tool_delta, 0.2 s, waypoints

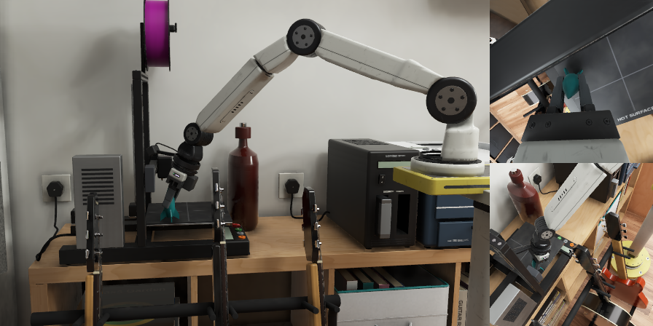R -190 272 1177, -41 91 9, 23 1 97, 21. Camera 406, 0 15 99, 100 0 0

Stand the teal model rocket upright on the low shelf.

R499503485500500500495
